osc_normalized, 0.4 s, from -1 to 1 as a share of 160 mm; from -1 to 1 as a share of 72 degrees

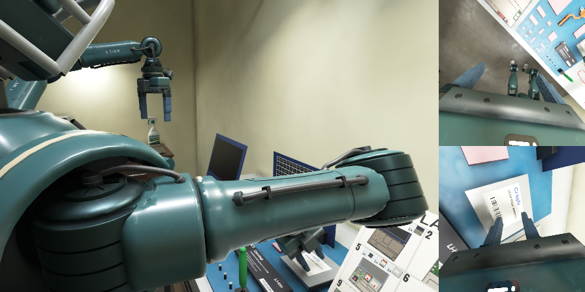R 573 -248 50, 44 -25 -86, 74 -44 50, 40. L 471 250 406, 0 0 -100, 0 -100 0, 110. Base. Camera -43 -437 490, 76 62 -21, 63 -78 -1

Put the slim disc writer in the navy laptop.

[0.181, -0.032, -0.001, 0.000, 0.000, 0.000, 0.28, 0.000, 0.000, 0.000, 0.000, 0.000, 0.000, -1.00, 0.000, 0.000, 0.000]
